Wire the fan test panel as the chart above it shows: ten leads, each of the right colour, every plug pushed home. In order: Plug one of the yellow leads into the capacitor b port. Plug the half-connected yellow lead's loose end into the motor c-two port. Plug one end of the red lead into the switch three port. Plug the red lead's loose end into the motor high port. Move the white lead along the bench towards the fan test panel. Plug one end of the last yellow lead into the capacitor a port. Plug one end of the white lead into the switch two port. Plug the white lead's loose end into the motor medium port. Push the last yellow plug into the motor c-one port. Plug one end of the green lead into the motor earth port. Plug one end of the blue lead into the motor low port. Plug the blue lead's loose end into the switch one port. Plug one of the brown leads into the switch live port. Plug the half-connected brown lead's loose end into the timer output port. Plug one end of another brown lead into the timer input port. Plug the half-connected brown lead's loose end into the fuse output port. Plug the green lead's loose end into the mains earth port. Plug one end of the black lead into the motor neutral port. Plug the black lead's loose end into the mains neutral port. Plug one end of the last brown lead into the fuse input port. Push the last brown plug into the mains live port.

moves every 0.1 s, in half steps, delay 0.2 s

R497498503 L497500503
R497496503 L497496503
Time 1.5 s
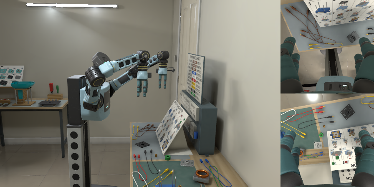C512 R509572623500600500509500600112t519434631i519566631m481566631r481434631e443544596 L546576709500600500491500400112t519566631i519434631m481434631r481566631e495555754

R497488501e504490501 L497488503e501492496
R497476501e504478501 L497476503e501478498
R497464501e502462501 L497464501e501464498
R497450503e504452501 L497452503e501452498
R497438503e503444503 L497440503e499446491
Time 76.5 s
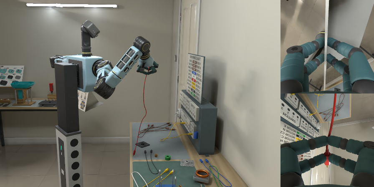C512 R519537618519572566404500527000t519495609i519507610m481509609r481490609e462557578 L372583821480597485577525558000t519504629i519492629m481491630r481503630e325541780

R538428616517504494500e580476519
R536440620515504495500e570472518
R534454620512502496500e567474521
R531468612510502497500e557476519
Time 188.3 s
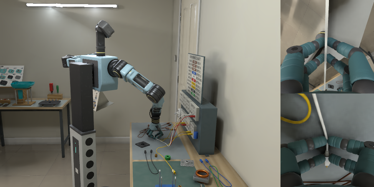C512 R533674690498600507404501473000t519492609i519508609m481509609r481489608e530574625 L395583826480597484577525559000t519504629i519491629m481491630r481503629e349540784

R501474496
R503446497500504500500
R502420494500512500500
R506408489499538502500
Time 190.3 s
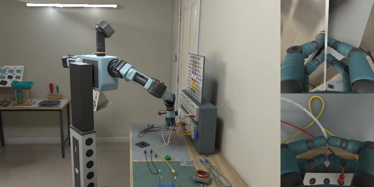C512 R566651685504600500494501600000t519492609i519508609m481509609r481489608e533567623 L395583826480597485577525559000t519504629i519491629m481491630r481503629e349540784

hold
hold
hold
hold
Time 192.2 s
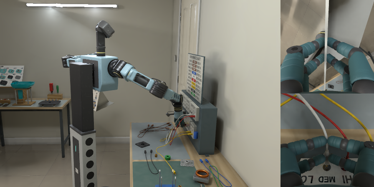C512 R579651686511599501494500600000t519492609i519508609m481509609r481489608e534568626 L395583826480597484577525559000t519504629i519491629m481491630r481503629e349541784

R509500499
R509498499
R510498497
R510498497
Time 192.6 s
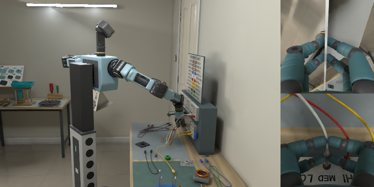C512 R580651686511599501494500600000t519492609i519508609m481509609r481489608e534568627 L395583826480597484577525559000t519504629i519491629m481491630r481503629e349541784

R511500498
R511500498t500504497m500495497r500505497
R511500498i500494496
R511500498t500505497m500494496r500506496
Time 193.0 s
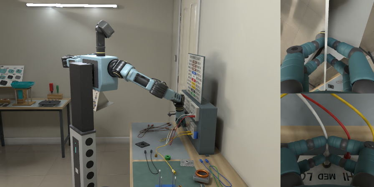C512 R581651686511599501494500600000t519492609i519508609m481509609r481489609e534568627 L395583826480597484577525559000t519504629i519491629m481491630r481503629e349540784

R499500497i500493495
Rt500505496m500493495r500507495
Ri500492494r500508495
Rt500506496i500491494m500492495
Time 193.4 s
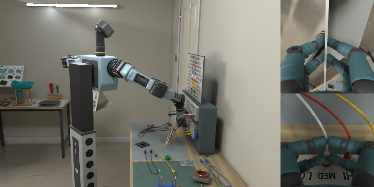C512 R581651686511599501494500600000t519493609i519508609m481509609r481489609e534568628 L395583826480597484577525559000t519504629i519491629m481491630r481503629e349540785

Rm500491494r500509494
Rt500506495i500490493m500491493r500510493
Rt500507495
R503500497
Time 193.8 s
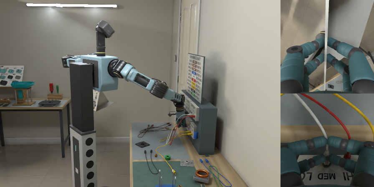C512 R581651686511599501494500600000t519493609i519507609m481509609r481489609e534568627 L395583826480597484577525559000t519504629i519491629m481491630r481503629e349541784

R507500498
R511498498m500490493
R515498499
R518498498
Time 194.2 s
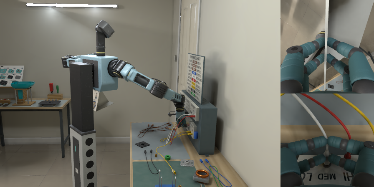C512 R581651686511599501494500600000t519493609i519507609m481509609r481490609e534568628 L395583826480597484577525559000t519504629i519491629m481491630r481503629e349541784

R520500499
hold
hold
hold
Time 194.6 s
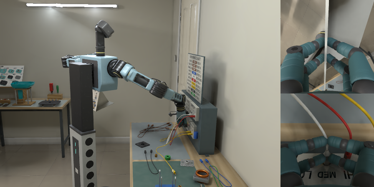C512 R583651686511599501494500600000t519493609i519507609m481509609r481489609e535569629 L395583826480597484577525559000t519504629i519491629m481491630r481503629e349540785

hold
R501500496
R493498495t500504496i500493494m500493494r500507494
Rt500497499i500501498m500500498r500501498
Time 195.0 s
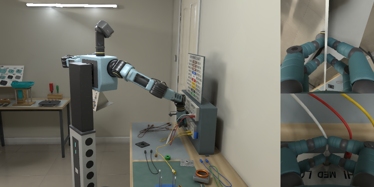C512 R583651686511599501494500600000t519493609i519507609m481509609r481490609e535569629 L395583826480597484577525559000t519504629i519491629m481491630r481503629e349540785

R493496497t500492500i500507500m500506500r500495500
R493482497t500491501i500509501m500507501r500494501
R484466496t500493501i500509501m500508501r500494501
R453454495i500505501m500504501r500497501
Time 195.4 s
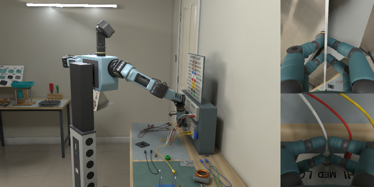C512 R582650686511599501494500600010t519486609i519512608m481513609r481486609e534568627 L395583826480597484577525559000t519504629i519491629m481491630r481503629e349540784

R414454491t500495500i500506500m500506500r500495500
R374464483500502500500t500493500i500507500m500507500r500493500
R355472472499504502500
R374482460499508502500
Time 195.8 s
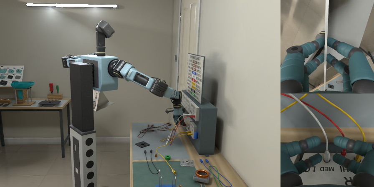C512 R572643686512599501494500600024t519480609i519520609m481520609r481481609e533564620 L395583826480597484577525559000t519504629i519491629m481491630r481503629e349541784

R411488452499512502500
R442492449501514503500e473478452
R458494446500516504500e462500452
R463494444500516504500e449516447
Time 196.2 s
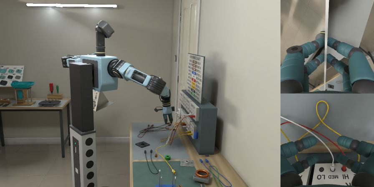C512 R555641679512599500499500600031t519476609i519523609m481523609r481477609e529559610 L395583826480597484577525559000t519504629i519491629m481491630r481503629e349540784

R469492435499518502500e438522443
R475490423499522502500e429520439
R480490411498524499500e424510440
R483490402498528499500e410512437
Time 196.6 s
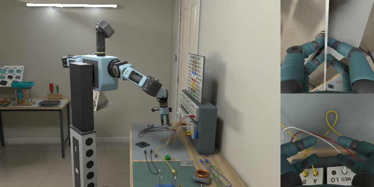C512 R550640670510599500509499600031t519476609i519523609m481523609r481477609e520561601 L395583826480597484577525559000t519504629i519491629m481491630r481503629e349541784

R489486381498534499500e369542439
R492484356498542499500e329572449
R496482332497548501500e309592474
R498482322496552500500e319594505
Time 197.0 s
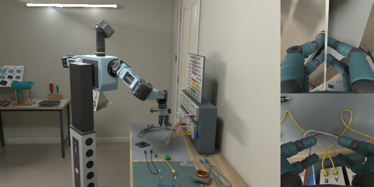C512 R548637654510600500525498597031t519476609i519523609m481523609r481477609e502567591 L395583826480597484577525559000t519504629i519491629m481491630r481503629e349540785

R500486323495552502500e352582526
R502490328495552502500
R505494333497552503500
R506496334497550501500
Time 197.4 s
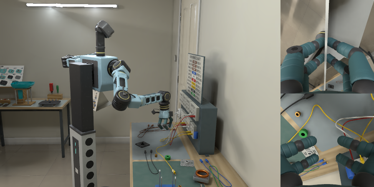C512 R548634627509600497550498586031t519476609i519523609m481523609r481477609e476579593 L395583825480597484577525559000t519504629i519491629m481491630r481503629e349541785

R508498334499550502500
R509506333499550502500
R511516333499550502500
R512534342500548500500
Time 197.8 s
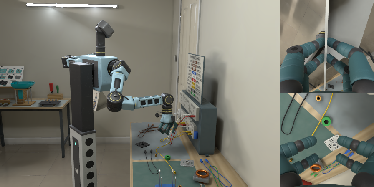C512 R549634600506600494572499569031t519476609i519523609m481523609r481477609e470580593 L395583826480597484577525559000t519504629i519491629m481491630r481503629e349541785

R513566357498544499500
R509598384498536499500
R506628421498524499500
R501636458498514499500
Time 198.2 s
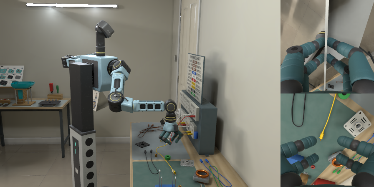C512 R551642577504600494587500550031t519476609i519523609m481523609r481477609e474580593 L395583825480597484577525559000t519504629i519491629m481491630r481503629e349541785

R499622485e532520518
R499594497e525514514
R499558502
hold
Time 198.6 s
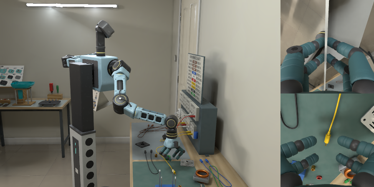C512 R551661571503600493590500544031t519476609i519523609m481523609r481477609e480584596 L395583825480597485577525559000t519504629i519491629m481491630r481503629e349540785

hold
hold
hold
hold
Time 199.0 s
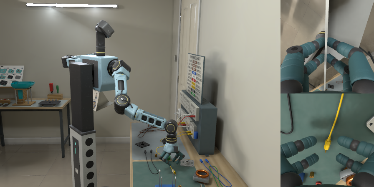C512 R551664571504600493590500544031t519476609i519523609m481523609r481477609e481584597 L395583825480597485577525559000t519504629i519491629m481491630r481503629e349540785

hold
hold
R501502503
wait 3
R503514499500504500500t500502500i500498500m500497500r500503500
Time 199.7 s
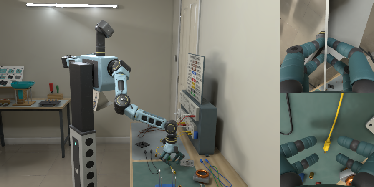C512 R551664572504600493590500544031t519476609i519523609m481523609r481477609e481585597 L395583825480597485577525559000t519504629i519491629m481491630r481503629e349540785

R503528499502510501500t500505500i500495500m500495500r500505500
R504544500502512501500t500505500m500495500r500505500
R504550500502510501500t500505500i500495500m500495500r500505500
R503544499500506500500t500502499i500497499m500497499r500503499
R503534499t500501500i500499500m500499500r500501500
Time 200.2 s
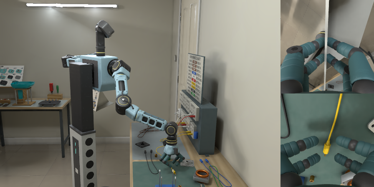C512 R552669572503600493592500540022t519481609i519519609m481519609r481481609e484586599 L395583825480597485577525559000t519504629i519491629m481491630r481503629e349540785

R500520500t500501500i500499500m500499500r500501500
R500510500t500505500i500495500m500495500r500505500
Rt500505500
Rt500505500i500495500m500495500r500505500
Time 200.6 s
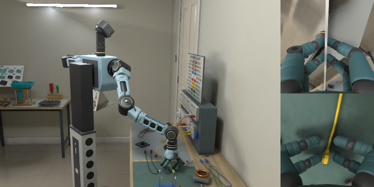C512 R552674572503600493592500538018t519483609i519517609m481517609r481483609e486587601 L395583825480597485577525559000t519504629i519491629m481491630r481503629e349540785

Rt500505500i500495500m500495500r500505500
Rt500505500i500495500m500495500r500505500
Rt500505500i500495500m500501500r500499500
Rt500505500i500495500m500501499r500499499
